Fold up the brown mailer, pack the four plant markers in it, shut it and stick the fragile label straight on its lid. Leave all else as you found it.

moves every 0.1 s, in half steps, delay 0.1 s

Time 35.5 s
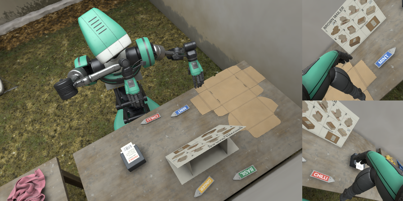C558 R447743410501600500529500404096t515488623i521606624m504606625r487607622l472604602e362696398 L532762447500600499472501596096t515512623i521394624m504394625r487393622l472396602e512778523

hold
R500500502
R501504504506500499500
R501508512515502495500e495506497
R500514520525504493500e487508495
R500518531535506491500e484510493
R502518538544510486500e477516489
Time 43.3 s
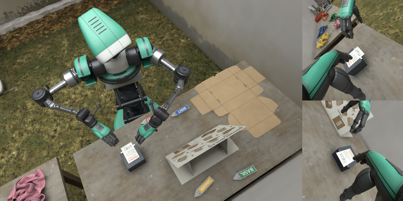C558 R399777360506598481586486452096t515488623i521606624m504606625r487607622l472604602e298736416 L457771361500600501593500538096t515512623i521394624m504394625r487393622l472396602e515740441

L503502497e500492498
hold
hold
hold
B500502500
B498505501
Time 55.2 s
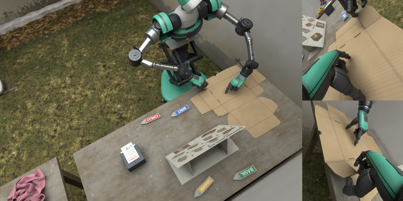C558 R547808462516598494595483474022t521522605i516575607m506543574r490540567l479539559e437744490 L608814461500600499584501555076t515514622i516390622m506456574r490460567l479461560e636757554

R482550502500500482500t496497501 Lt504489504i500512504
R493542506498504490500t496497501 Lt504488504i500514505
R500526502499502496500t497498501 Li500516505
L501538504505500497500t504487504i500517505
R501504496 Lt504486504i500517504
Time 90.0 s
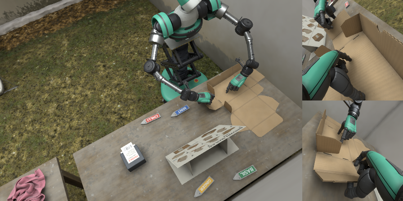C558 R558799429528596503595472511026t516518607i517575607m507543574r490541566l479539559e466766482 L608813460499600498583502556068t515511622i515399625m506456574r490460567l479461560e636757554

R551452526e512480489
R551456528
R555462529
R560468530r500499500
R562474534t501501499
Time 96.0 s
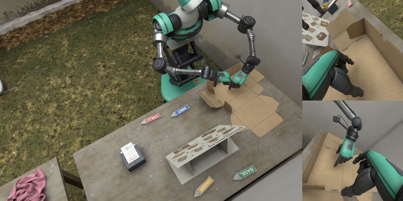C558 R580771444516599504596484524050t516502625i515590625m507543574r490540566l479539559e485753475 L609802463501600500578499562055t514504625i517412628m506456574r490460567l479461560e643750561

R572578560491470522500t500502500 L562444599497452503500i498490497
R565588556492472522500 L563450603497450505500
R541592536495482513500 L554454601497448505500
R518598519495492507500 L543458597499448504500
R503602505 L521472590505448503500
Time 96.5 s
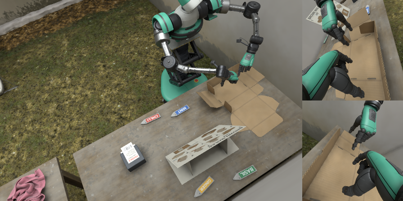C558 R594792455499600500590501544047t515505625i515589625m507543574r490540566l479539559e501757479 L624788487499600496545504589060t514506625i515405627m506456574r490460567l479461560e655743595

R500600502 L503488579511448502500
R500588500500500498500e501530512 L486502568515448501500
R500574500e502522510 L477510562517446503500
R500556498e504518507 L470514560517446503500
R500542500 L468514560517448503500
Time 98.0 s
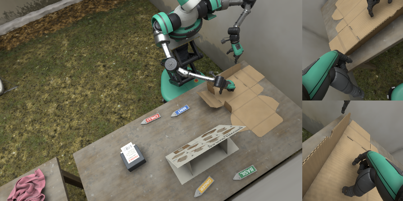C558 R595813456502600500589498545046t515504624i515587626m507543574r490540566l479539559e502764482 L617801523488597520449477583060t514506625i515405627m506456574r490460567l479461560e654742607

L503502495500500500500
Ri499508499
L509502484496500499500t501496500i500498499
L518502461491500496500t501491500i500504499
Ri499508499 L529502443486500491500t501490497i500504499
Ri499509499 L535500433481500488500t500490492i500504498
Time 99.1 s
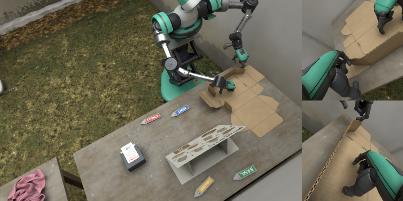C558 R595813456501600499589499545046t515505624i515588625m507543574r490540566l479539559e502764482 L624801502499600501448499585029t516483608i515422611m506456574r490460567l479461560e654746596

L462510449i501505500e491514439
Ri499511499 L456512458i500505500e490514443
Rt500499500 L453510463i500503500
L454508469
L460506474r500500499l500500499
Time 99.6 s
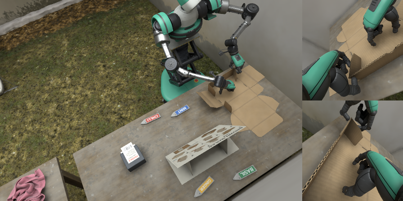C558 R595813456501600499589499545046t515505624i515588625m507543574r490540566l479539559e502764482 L612803490500600500448500585018t517477606i517431608m506456574r490460567l479461560e651750578

Rt501499500i499511499 L467504478t500494498i501506497m500500497r500500497l500500498
Rt501498500i499512499 L475502479t500493498i501507497l501500497
Rt502498500 L484502481t500497499i500502499m500500497r500500497
L490504484t501498500i500501501m500500497r500500497l501499497
Rt503497501 L496504489t501500501i500500502m500500497r500500497
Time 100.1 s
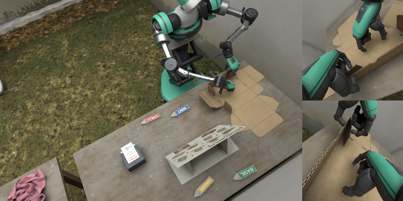C558 R595813456502600499589499545046t515505624i515588626m507543574r490540566l479539559e502764482 L604803486500600500448500585012t516473605i518436606m506456571r490460563l479461557e648752571

Lm500500497
L503506493t501499500i500502500r500499498l500499499
Rt501503501i500499501 Lt501498500
Rt500516500i501483502m500500499r500501498l500500499 L503506495
Rt501529498i502469501m500500497r500500497l500500497 Lt500499500m500500501r499499501l500500501
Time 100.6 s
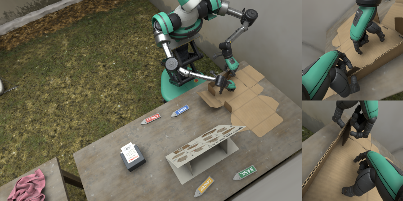C558 R595813456500600498589501545053t516503625i514599625m507543574r490540566l479539559e503763482 L604803486500600500448500585010t518472606i518437607m506456568r491460560l479460554e648752571

Rt502542493i503455497 Lm500500502
Ri503455497m500500497r500500497l501500497 Lm500500503r500500502l500501502
Rt502526495i504463494m500500497r500500497 Li500500501r500500502
Rt498473504i502499499m500500504r500500502l500500502 Lt500501500m500500502l500501502
Rt498462505i503508499r500500502l500500502 Lr500500502
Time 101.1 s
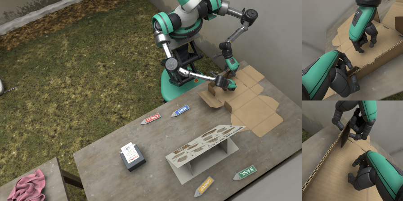C558 R597813457504600500589496545006t517541619i513581626m507543569r491540561l479539555e502765482 L604803486500600500448500585010t518472606i518437608m506457570r490459563l479460557e648752571

Ri502509500 L500504492m500500502
Rt498467502i502507500r500500502l500500502 L500506490
Rt498466501i502506500 Ll501500501
Rt498465500
Rt498464498r499500501l500500501 Li500500499
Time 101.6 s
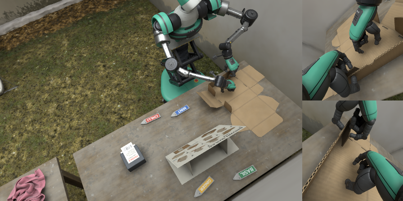C558 R596813456502600499590499544031t516520623i515589625m507543575r491540565l479539559e503764482 L604804485500600500448500585011t518473606i518436608m506457572r490459564l479461558e647752570

Rt498464497
Rt499465495 L503496493
Rt500497499i500496501 L507476492i500500501
Rt501515503i500490503 L517456494t500501500
Rt501520504i500487503 L531446500t500502500i500499501e511468514
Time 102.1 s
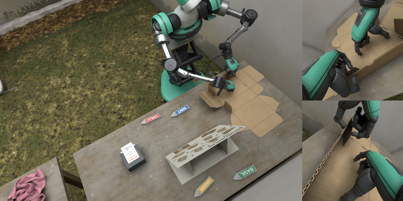C558 R595814456503600500589497545074t514484621i516601623m507543575r490540566l479539560e501765482 L604800484500600500448500585012t518473606i518436608m506457572r490459564l479461558e648750571

Rt501522503i499484503 L552450503500502502500t500503500i500497500
Rt501524502i499482502 L585462504500510500500t499508501i499491499m500500501r500500501
Rt501524501i499480502 L608480497500520500500t499508501i499490499l500500501
Rt501523501i499478502 L607494475500536500500t499505500m500500501
Rt501520501i500476502 L595506455498548500500i499497500m500500501r500500501
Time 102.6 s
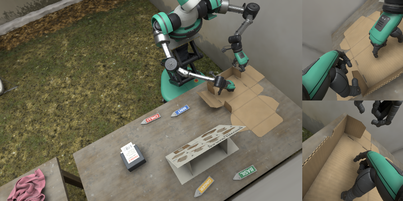C558 R595814456501600499589500545060t514496623i516599624m507543575r490540566l479539560e502764482 L622790485501600499456501590025t517482607i517426608m506457573r490459565l479461559e653744583

Ri500476501 L584510443498554500500
Ri500475501 L581512440498554500500
Rt501516502i500474501 L579512438496554499500
Ri501474500 L580524436493550497500
Rt501516501i501473500 L582544433492544493500
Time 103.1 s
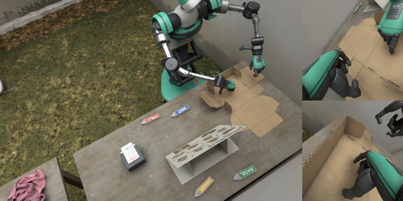C558 R596813457501600499589499545054t514500624i514594625m507543575r490540566l479539560e502764482 L643791471500600496501504600026t517482607i516425608m506457574r490459566l479461559e652746579

L580566434490532490500e476528438
Rt501517501i502474500 L572588437484518485500e474536446
L556596447484506483500
Rt502516501i503476499 L531594465489500488500
Rt502516501i503476499 L512580479
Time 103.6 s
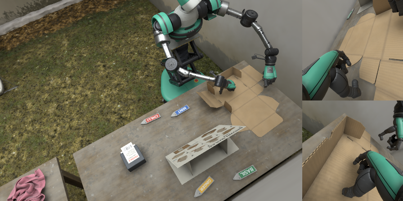C558 R596813457502600499589499545050t514501624i514589625m507543575r490540566l479539560e502764482 L661808456509598484521513597026t517482607i516425608m506457574r490459566l479461559e645754566

L501562487
Rt501516500i503478499 L498540492500500498500
Ri503479499 L499522494
hold
Ri503480499 L499516496
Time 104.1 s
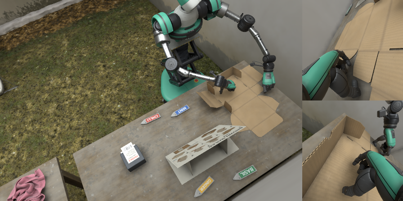C558 R596813456502600499590499544045t515505625i514587625m507543575r490540566l479539560e502764482 L661817455511598483521515597026t516481606i516425608m506457574r490459566l479461559e643758564

Ri503481499
Rt501512500
Ri502483500 L497516495
L490516492
Rt501511500i502484500 L485516489
Ri503485500 L483516487
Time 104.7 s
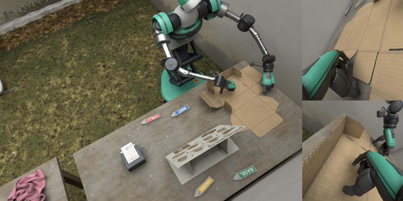C558 R596813456502600499590499544043t515506624i515586626m507543575r490540566l479539560e502764482 L660817454511598483521515597026t515481606i516425608m506457574r490459566l479461559e642758564

Rt502510500 L485516487
Rt502509500i503486500 L485514489
L485512489t504500501
Rt501508500i502487500 Lt505499500
Ri502488500 Lt506499500
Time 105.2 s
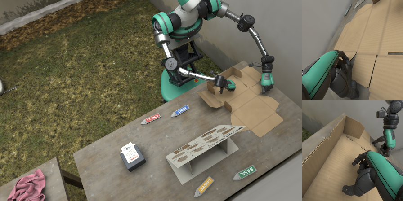C558 R596813456502600499590499544043t515506624i515586626m507543575r490540566l479539560e502764482 L659817454511598483521514597027t513483607i516425608m506457574r490459566l479461559e642758564

Rt501507500i502489500 Lt507498500
Ri502490500 Lt508498500
L487512488
Rt500506500i502491500 L485510487t509497500
L483506485t509497499
Ri502492501 L483500487t510496499
Rt500506501i502493501 L483490487
Rt500506501i501495501 L483478487t510496498
Ri501496501 L479472486
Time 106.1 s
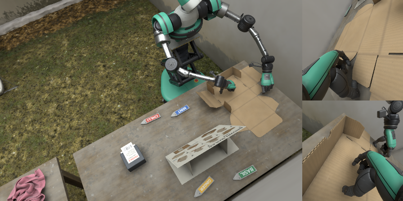C558 R596813456502600499590498544044t516506624i516585626m507543575r490540566l479539560e502764482 L659815453511598483521514597027t514483607i516425608m506457574r490459566l479461559e643757564

Rt501505500i501497501 L476472485t510495498
Ri501498501 L473474481t510496498e503480495
Ri501499501 L471478480
Rt502504500 L481486486504500507500
Ri501499500 L503504505506506519500t509497499
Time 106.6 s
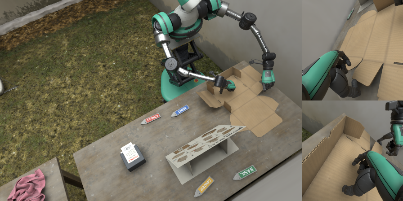C558 R595813456502600499590498544043t516507624i516586626m507543575r490540566l479539560e502764482 L656806451511598483521515597025t517480606i516425608m506457574r490459566l479461559e644753563

Rt502502500i501500500 L523524520503510526500
Rt502501501 L528544525492510522500t505499500
Ri500500501 L520552516484504514500t503501501
Rt502500501 L510554508485500507500t501502501
Rt502499500i500501500 L500544502491500504500t493502501
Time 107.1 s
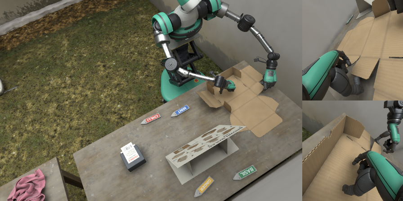C558 R595813456502600499590499544042t516508625i516587626m507543575r490540566l479539560e502764482 L659813456495597478525523594023t525479606i516425608m506457574r490459566l479461559e642760565

Lt491502501
Rt502498500i500502500 L502512498
Ri500502500 Lt494501501
Rt502497500i500503500 Lt496501500
Rt502496500 L501510494t496502500
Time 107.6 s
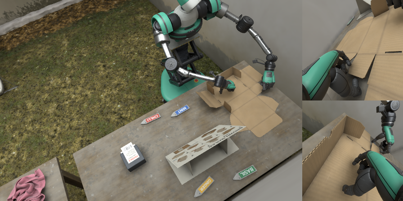C558 R595813456502600499590499545043t516508624i515587625m507543575r490540566l479539560e502764482 L659816456494597475524526593025t517480606i516425608m506457574r490459566l479461559e642762566

Ri500504500 L490510484
L480508476500502502500
Rt502496500i500505500 L474506475t500501501
Rt502495500i500506500 L477498480t502500501
L489486486502500500500
